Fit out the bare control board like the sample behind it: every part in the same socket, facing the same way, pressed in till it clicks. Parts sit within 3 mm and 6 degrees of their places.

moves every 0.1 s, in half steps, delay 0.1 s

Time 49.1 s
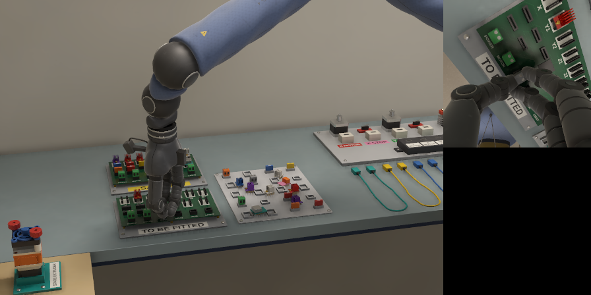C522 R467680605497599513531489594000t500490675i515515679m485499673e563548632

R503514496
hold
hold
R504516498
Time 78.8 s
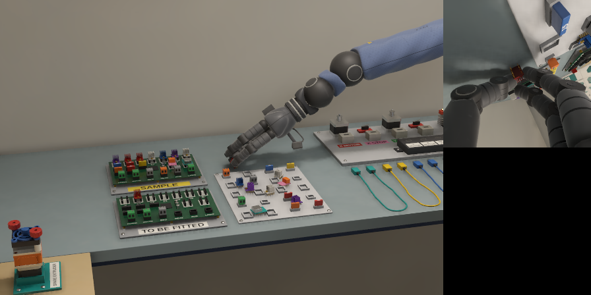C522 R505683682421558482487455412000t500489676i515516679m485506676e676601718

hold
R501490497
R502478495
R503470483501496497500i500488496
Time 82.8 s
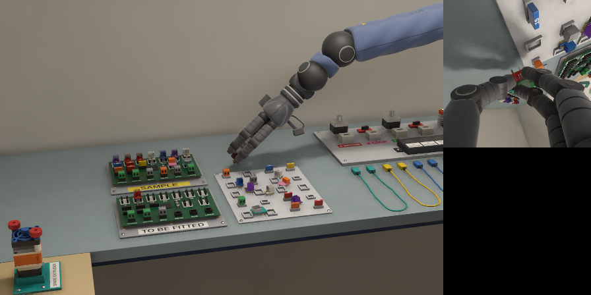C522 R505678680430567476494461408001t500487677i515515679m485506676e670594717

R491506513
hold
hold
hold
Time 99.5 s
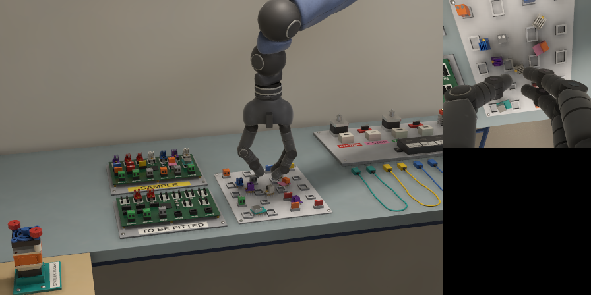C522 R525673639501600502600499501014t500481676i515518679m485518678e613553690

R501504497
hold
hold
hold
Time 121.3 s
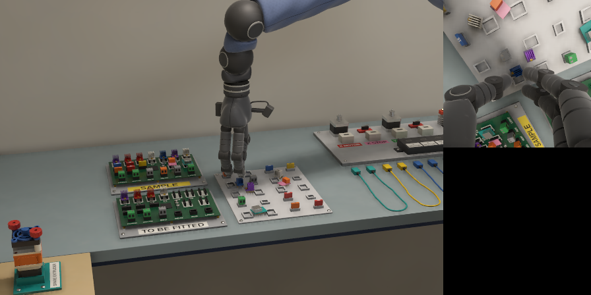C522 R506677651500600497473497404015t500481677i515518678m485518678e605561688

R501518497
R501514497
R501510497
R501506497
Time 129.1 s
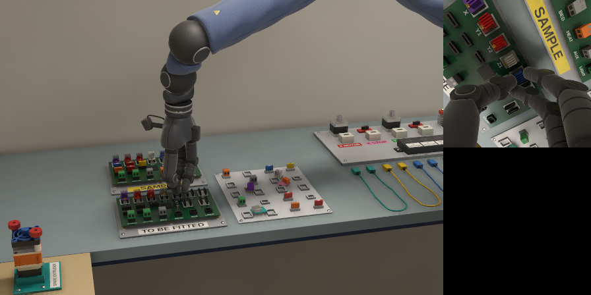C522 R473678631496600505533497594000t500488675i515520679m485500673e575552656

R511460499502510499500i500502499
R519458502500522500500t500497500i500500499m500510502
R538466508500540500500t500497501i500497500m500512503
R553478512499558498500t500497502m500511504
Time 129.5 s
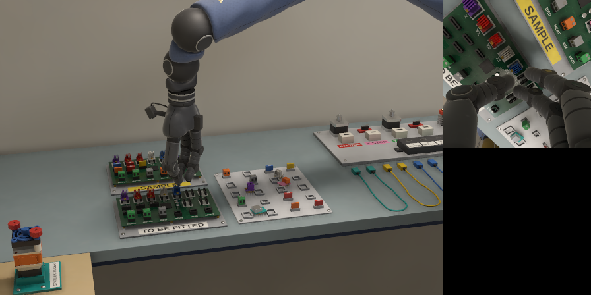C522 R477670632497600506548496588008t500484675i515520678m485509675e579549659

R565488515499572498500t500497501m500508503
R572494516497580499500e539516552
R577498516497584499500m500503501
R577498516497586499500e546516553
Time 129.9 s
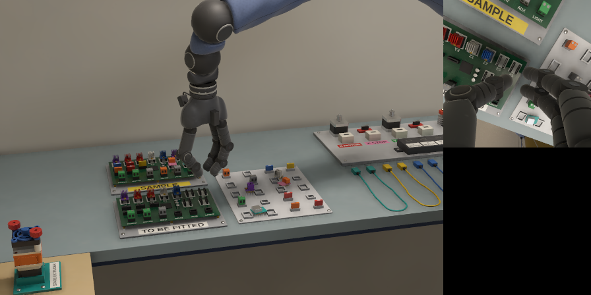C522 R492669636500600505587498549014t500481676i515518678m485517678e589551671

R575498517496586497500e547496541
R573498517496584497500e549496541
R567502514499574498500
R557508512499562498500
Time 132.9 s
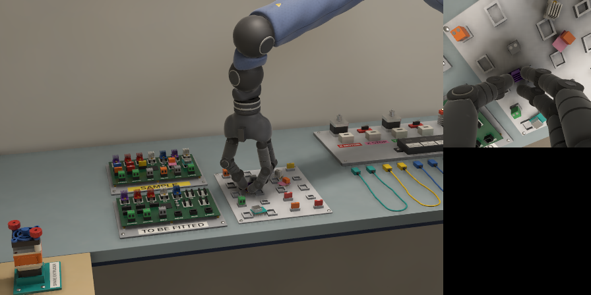C522 R513682641503600501595497468007t500482677i515514679m485509678e603560687

Rt500509497i500492497m500497498
Rt500509497i500492497
hold
Ri500492497
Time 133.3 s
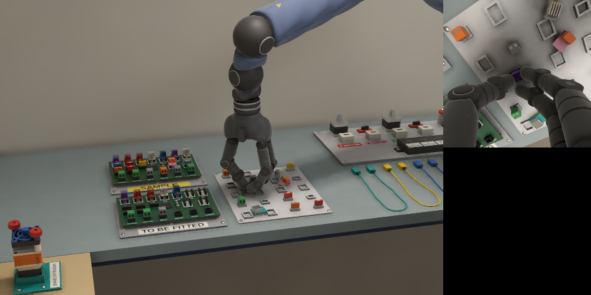C522 R513682641503600501595497468003t500485676i515514679m485507676e603560687

hold
hold
R501484497t500515494i500485494m500493497e500490496
R501472497t500525487i500477489m500485492
R498458496500496500500t500531482i500472486m500481490
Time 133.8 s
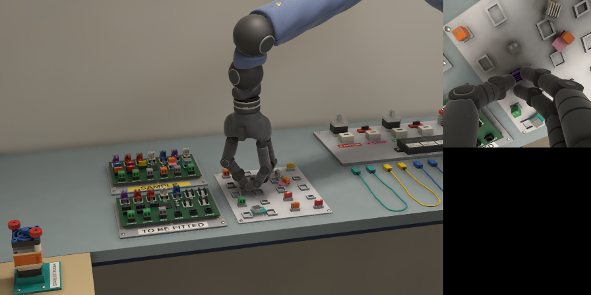C522 R513679641503600501595497468000t500487676i515514679m485501673e603558686

R494456496500490500500t500529483i500471485m500486492
R479454493501474497500t500529483i500470485
R463458489503454496500m500489494
R447470484503432496500e452466443
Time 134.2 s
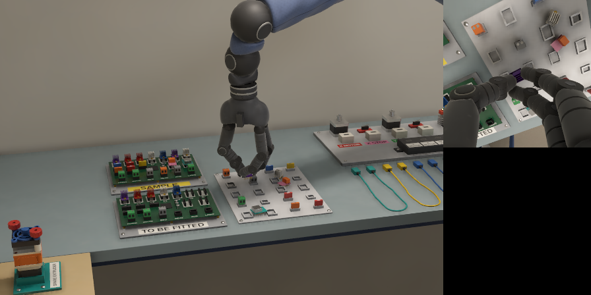C522 R509670641504600502599496487000t500488675i515514678m485497672e601552681

R437484482503418496500e443470434
R432492480504410496500e439476430
R432496480505410497500e442480433
R434498479504410500500e448482436
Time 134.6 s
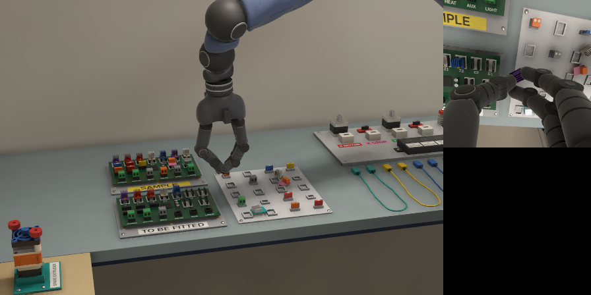C522 R495669637505600507588493547000t500488675i515514678m485497672e589545667

R435498481504410500500
R441504484505418502500
R450512485505430502500e468512471
R465522488504450503500e474534497
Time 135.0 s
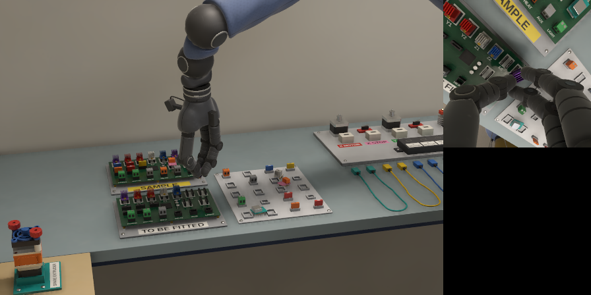C522 R482670634499599512547490588000t500488675i515514678m485497672e581543656

R479528493501470502500e481538507
R492524497
R500512496501496502500
R502502495
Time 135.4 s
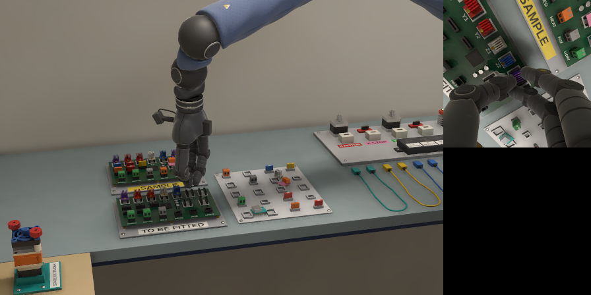C522 R479675633497599512535490593000t500488675i515514678m485497672e578548657

R501498497
hold
hold
hold
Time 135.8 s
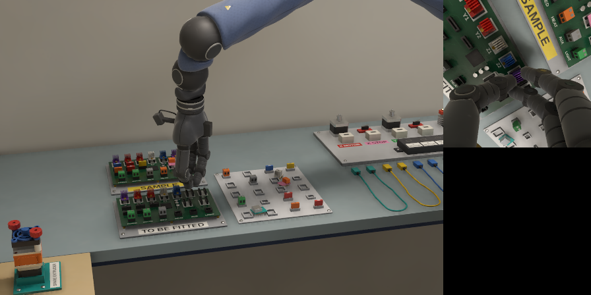C522 R479676633497599512534490593000t500488675i515514678m485497672e578548657

hold
R503500496502494499500
R505502497504488498500
R505504497
R504504498502496499500
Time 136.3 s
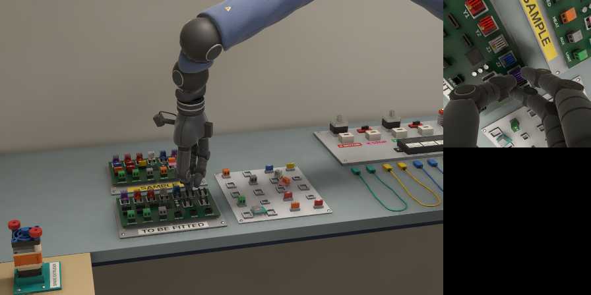C522 R480676633497599513529488595000t500488675i515514678m485497672e578547656

R504506498i500469484
R503506496
R501508497496500500500
R502510499493500499500
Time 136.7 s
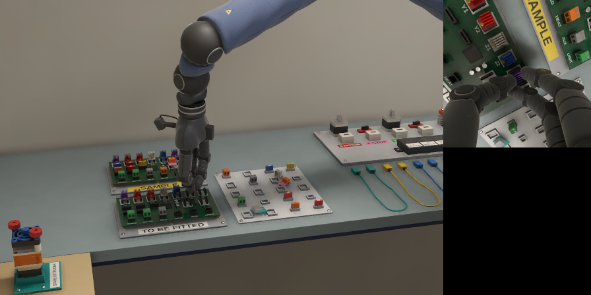C522 R480678633497599513529488595000t500488675i515514678m485497672e578548657

R502510499495500498500
R502510499
hold
hold
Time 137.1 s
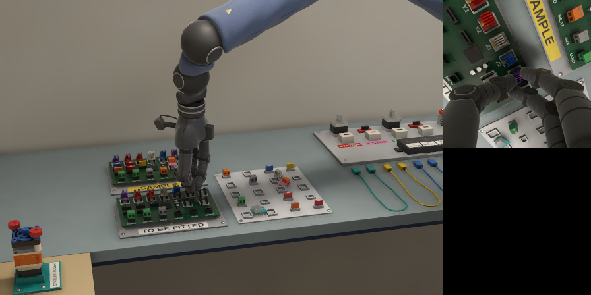C522 R480678633497599511529491595000t500488675i515514678m485497672e578549658

R502512499497500499500
R502516499495500498500
R502520499494500496500
R503520501494500496500
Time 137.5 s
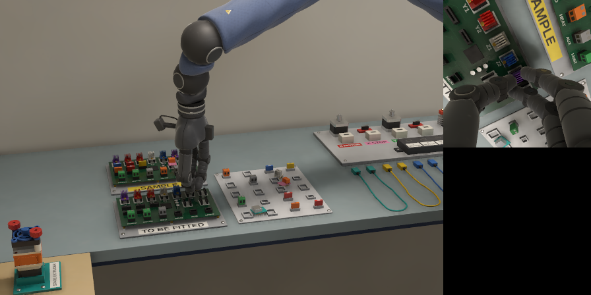C522 R480679633498600508528493596000t500488675i515514678m485497672e578551659

Rt500529483i500471487
hold
R502516499
hold
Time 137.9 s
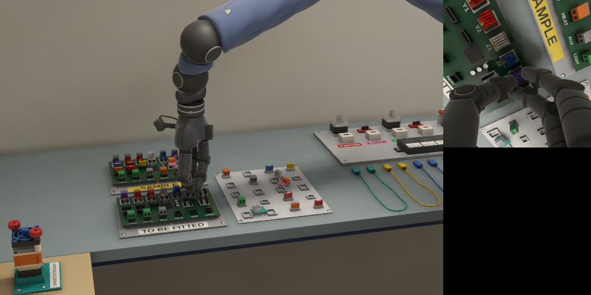C522 R480679633498600506528495596000t500489675i515515678m485497672e579551660

R502514499t500523489i500477491m500492496
R502506499t500508497i500492498m500497499
R502496499t500499500i500501500m500501500
R502494499t500498500i500502500m500502500
R503494496t500497500i500503500m500503500
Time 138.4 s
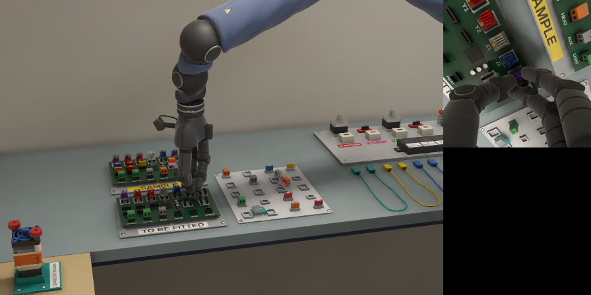C522 R480679634499600506528495596000t500487675i515516679m485498673e579551660

R503484496t500497500i500503500m500504500
R504472498t500504500i500498500m500499500
R513462498t500504500i500496500m500501501
R527462496500502500500t500502500i500495499m500507503
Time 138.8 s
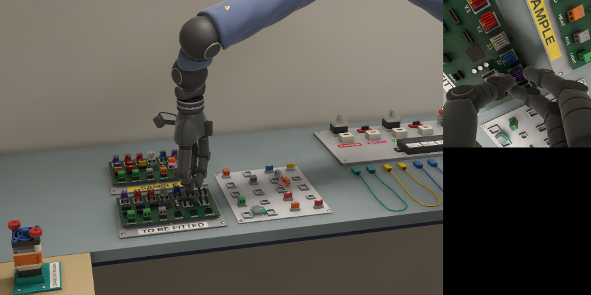C522 R481675634499600506528494596000t500486676i515518679m485500673e581548660

R549468496500504500500t500499501m500510504
R571476494500506500500m500510504
R590486493500506500500t500498501m500507503
R604492493500506500500e563486551
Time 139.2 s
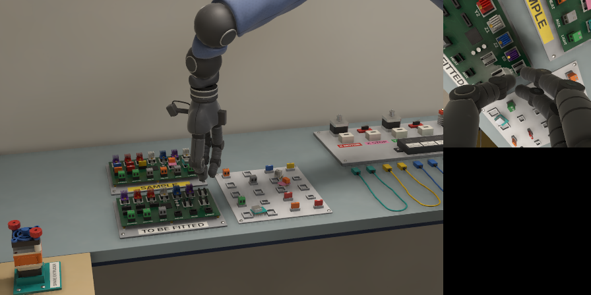C522 R492670633498600506531494595004t500486677i515514678m485510677e591543667

R610496493497508499500m500502501e568488551
R610498493497508499500
R607498492499508498500m500501500
R604500493499508498500
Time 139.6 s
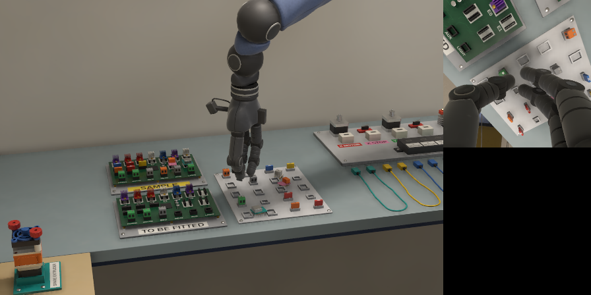C522 R515669632498600506536495593005t500485677i515514678m485513678e606540678

R592504492499506498500
R578508495499506498500e544504530
R557516494
R536520496499502498500
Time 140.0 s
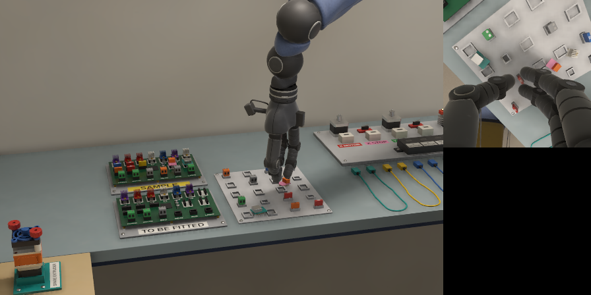C522 R533671631498600506541496591006t500485677i515514678m485513678e616540685

R518518496
R505510497
hold
hold
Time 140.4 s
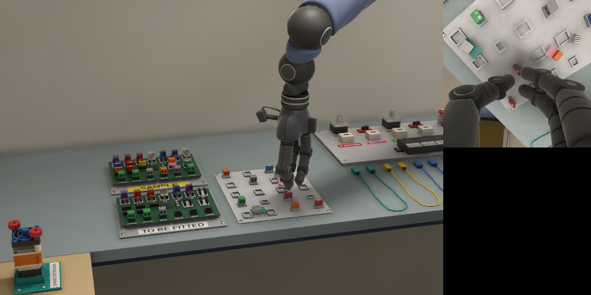C522 R536674631499600505541496591006t500485677i515514678m485513678e616542686

hold
R501508497499502498500
R501518497
R502524499
R502522499502500499500
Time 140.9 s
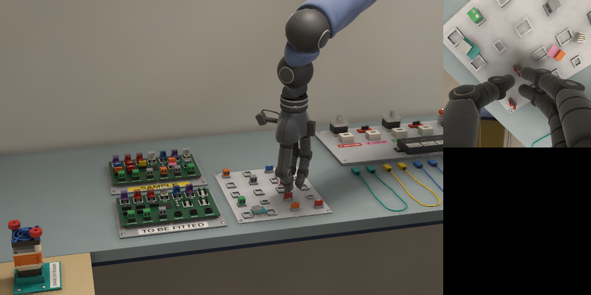C522 R536677631500600505542496591006t500485677i515514678m485513678e615544686

R501518497
R500514496
R501510497
R501506497
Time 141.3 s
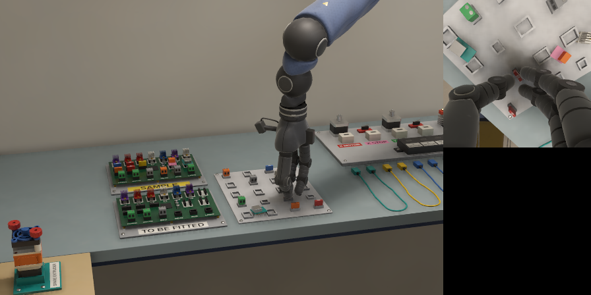C522 R537681631500600505542495591006t500485677i515514678m485513678e613547686

R501502497
hold
Rt500505500i500496500m500496500
hold
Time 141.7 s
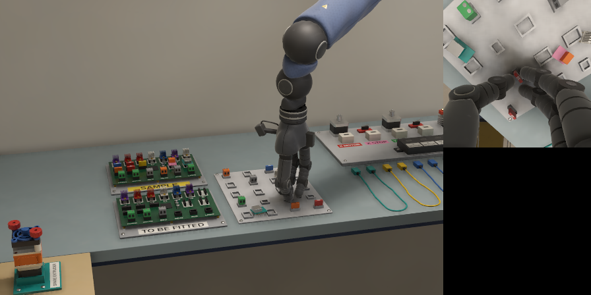C522 R537682631500600505542495591006t500485677i515514678m485513678e613547686

Rt500505500i500496500m500495500
Rt500503500i500495500m500496500
Rt500503498i500498499m500499499
Rt500505497i500497498m500498498
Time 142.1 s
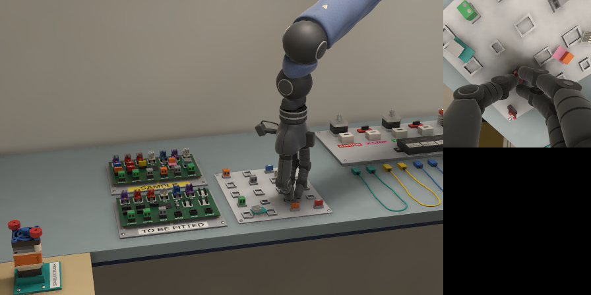C522 R537682631500600505542495591000t500490677i515510679m485508678e613547686

Rt500507496i500495497m500497498
hold
Ri500494498
Rt500505498
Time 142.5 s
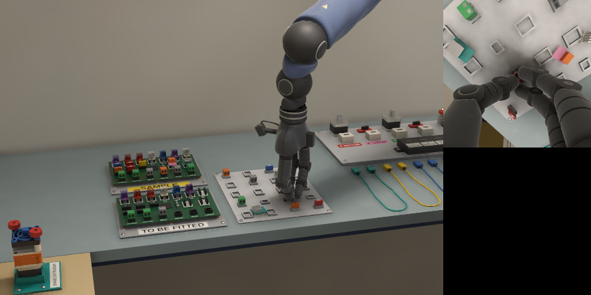C522 R537682631500600505542495591000t500492676i515510678m485506676e613547686

hold
R501496497t500508497i500492497m500496499
R501486497t500518491i500484493m500488495
R501472497t500528483i500476487m500480489e511486499
R499462498500502500500t500528482i500475486m500481489e511480495
R494458496500506500500i500474486m500481489e511480495
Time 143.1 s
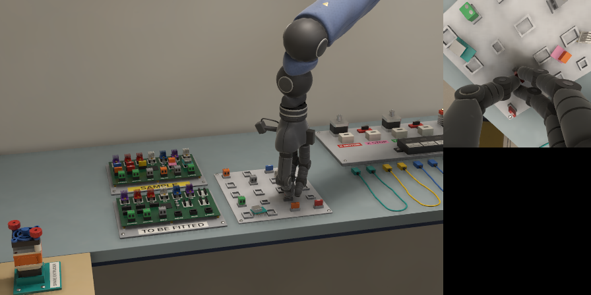C522 R537679631500600505542495591000t500494675i515510677m485503675e614544686

R481458494501522502500t500527484m500482490e497486490
R466458490503540501500t500526484e482488482
R446468486502560499500e458498474
R434482484504574498500e442510468
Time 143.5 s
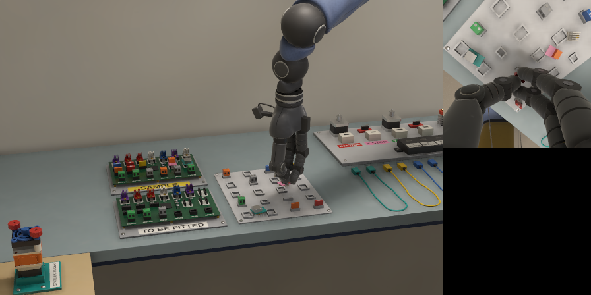C522 R531670630500600506560495580000t500495674i515509677m485503675e611541682

R427492483504582500500e432522467
R424496482504586500500e431526465
R424498482504586500500
R423498480504586500500e432516453
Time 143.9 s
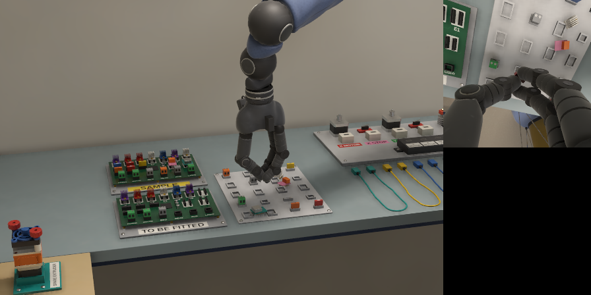C522 R516669627505600506595493532000t500495674i515509677m485503675e597545674

R424498482504588498500e436506447
R424496482504588498500e439518452
R427498483504586498500e442516450
R425500483504586498500e445520451
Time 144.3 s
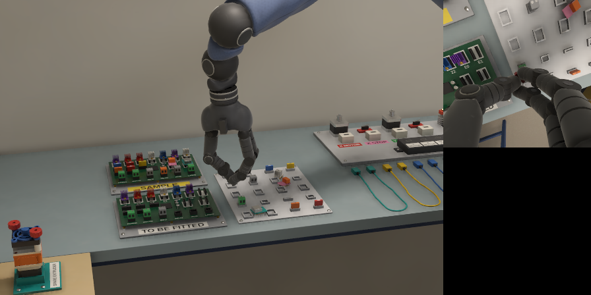C522 R500669623511599503595491469000t500495674i515509677m485503675e584547663

R423496484502586499500e448528459
R425498483502588499500e449526456
R425498483502588499500i500473486e453528459
R424496482502586499500e455528458
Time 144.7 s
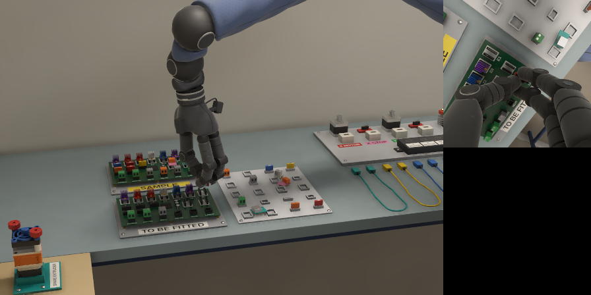C522 R484669620513599496557490419000t500495674i515509677m485503675e573551653

R426498481501586497500e460536464
R427498483499586498500e459546471
R428500484500586500500e463540471
R429502484500584500500e466540472
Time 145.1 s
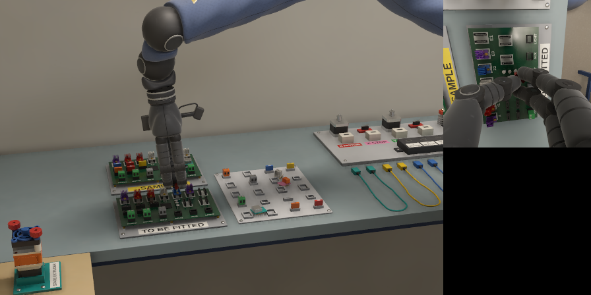C522 R468669617510599488498489401000t500495674i515509677m485503675e565559646

R437506484500574500500e470546479
R449516487498562501500
R464526491498544501500
R481530494501526502500
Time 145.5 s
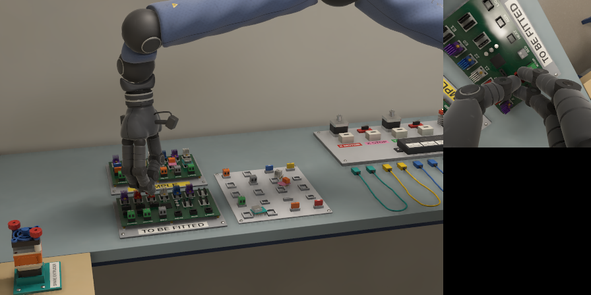C522 R455672614504599484450488414000t500495674i515509677m485503675e560568643

R493522495
R501512497t500525485i500472485
hold
R501498497
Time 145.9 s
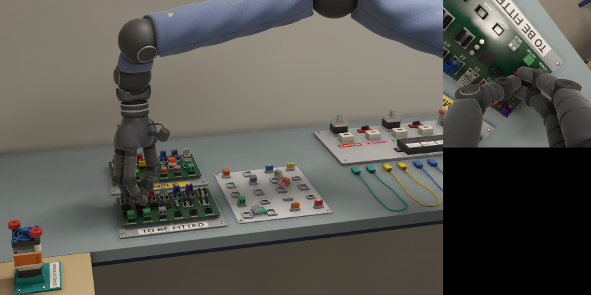C522 R453676614503599484444488418000t500495674i515509677m485502675e560570644

hold
hold
R501500497497500499500
R501502497
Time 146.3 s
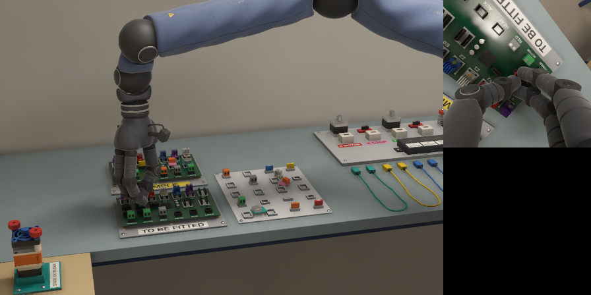C522 R453676614503599484444488418000t500495674i515509677m485502675e559571644

R499504498497498499500
R498504496
R498506496
R501508497
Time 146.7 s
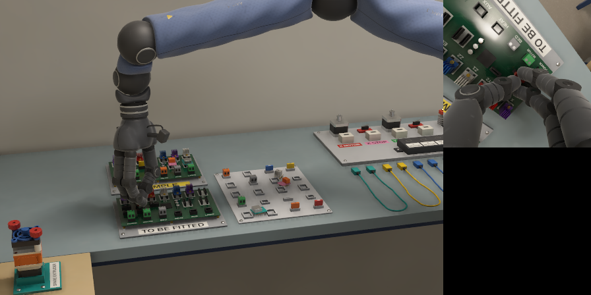C522 R453678613503598482445487418000t500495674i515509677m485502675e559572644

R501510497
R503512496501500497500
hold
R501510497
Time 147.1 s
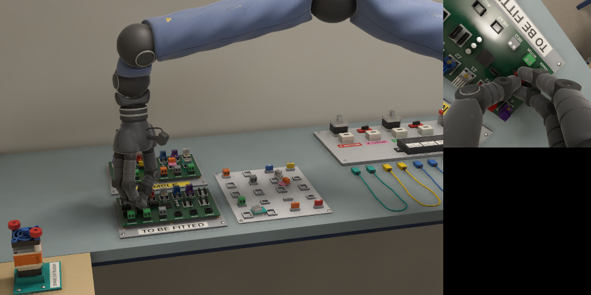C522 R453679613504598482444487418000t500495674i515509677m485502675e558573642

hold
hold
R503514496
R503518496501500497500
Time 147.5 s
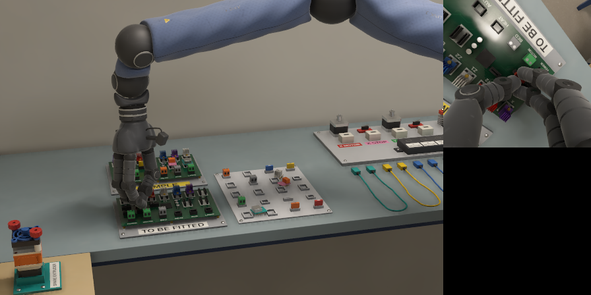C522 R453679614504598482444487418000t500495674i515509677m485502675e558573642

R503518496t500527483i500476488
hold
hold
R505516497
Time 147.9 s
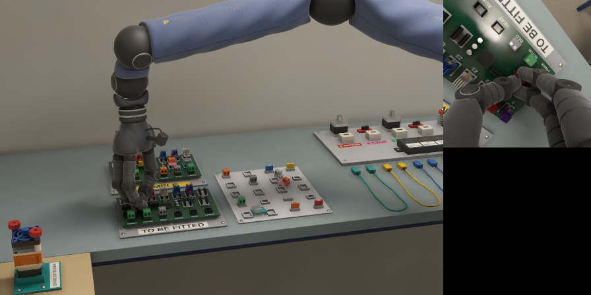C522 R453679614505598482444488418000t500495674i515509677m485503675e557574641

R507516496
R505516497
hold
R497516495
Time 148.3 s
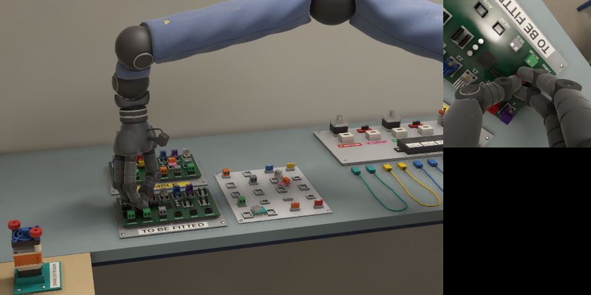C522 R453680614505598482444488418000t500496673i515510677m485503675e557574642

R495516494
R495516494
hold
R503518496
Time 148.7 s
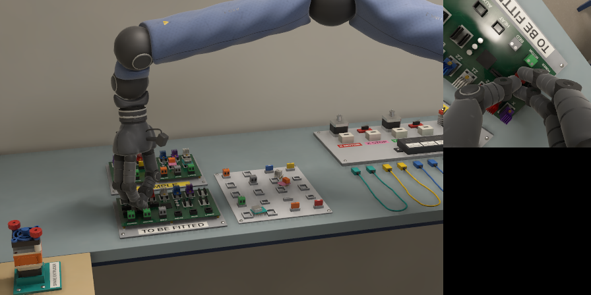C522 R453680614506598482444488418000t500495674i515509677m485503675e557574641

R508518498
R506520499
R503520496
R501520497504500498500
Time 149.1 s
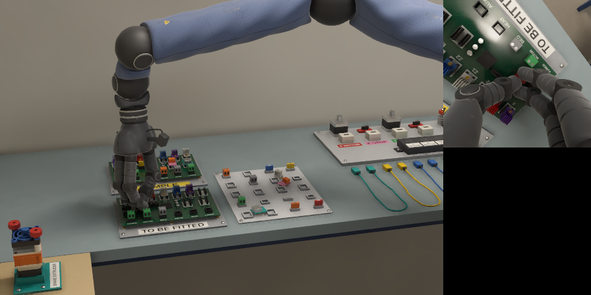C522 R453680614505598482444488418000t500496673i515510677m485503675e557574642

R501522497
hold
R501522497
hold
